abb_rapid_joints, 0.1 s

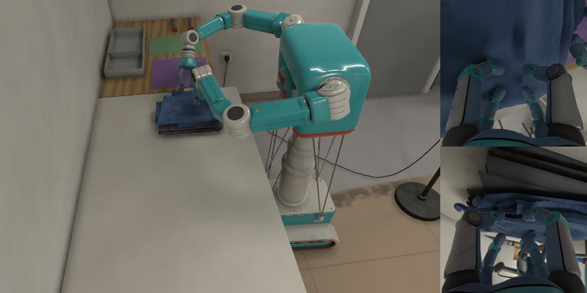R joints 69 62 -66 87 -64 56 66, 545 -198 90, 11 63 -77, -82 50 29, 38, tips 0 -26 123, 26 0 123, 0 26 123, -26 0 123. L joints 78 17 -63 78 -99 68 32, 475 -102 74, 2 -48 -88, 76 -56 33, 38, tips 0 26 123, 26 0 123, 0 -26 123, -25 0 123. Torso joints 362. Base. Camera 477 1123 946, -5 -72 -69, -100 7 0
T_ROB_R: MoveAbsJ [69.4,61.7,-66.4,87.3,-63.8,56.0,65.6], vmax, fine, tool0;
T_ROB_R: g_MoveTo 38.0;
T_ROB_R: Set_thumb [0.0,-25.5,123.2];
T_ROB_R: Set_index [25.8,0.0,123.4];
T_ROB_R: Set_middle [0.0,25.8,123.0];
T_ROB_R: Set_ring [-26.0,0.0,123.2];
T_ROB_L: MoveAbsJ [78.4,17.0,-62.9,78.2,-98.9,68.1,31.7], vmax, fine, tool0;
T_ROB_L: g_MoveTo 38.1;
T_ROB_L: Set_thumb [0.0,25.8,123.1];
T_ROB_L: Set_index [25.8,0.0,123.2];
T_ROB_L: Set_middle [0.0,-25.7,123.3];
T_ROB_L: Set_ring [-25.4,0.0,122.8];
Set_torso [362.0];
Set_base [0.0,0.0,0.0];

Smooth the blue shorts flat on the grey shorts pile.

T_ROB_R: MoveAbsJ [68.3,60.9,-66.5,86.2,-63.8,55.4,64.2], vmax, fine, tool0;
T_ROB_R: g_MoveTo 38.4;
T_ROB_R: Set_thumb [0.0,-26.2,123.1];
T_ROB_R: Set_index [25.4,0.0,123.5];
T_ROB_R: Set_middle [0.0,26.4,123.4];
T_ROB_R: Set_ring [-26.3,0.0,123.4];
T_ROB_L: g_MoveTo 38.8;
T_ROB_L: Set_thumb [0.0,26.3,123.2];
T_ROB_L: Set_index [25.8,0.0,123.4];
T_ROB_L: Set_middle [0.0,-26.1,123.4];
T_ROB_L: Set_ring [-25.8,0.0,122.9];
